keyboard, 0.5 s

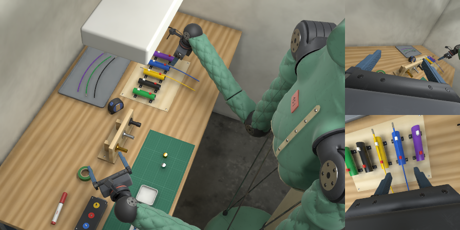R 147 1490 1420, -29 95 11, 34 0 94, 60. L -124 1344 744, -44 11 89, 88 -15 45, 110. Base. Camera 1597, 7 81 58, 100 -9 0

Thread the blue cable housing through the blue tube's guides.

R> d29 r56 s10 i1 j3
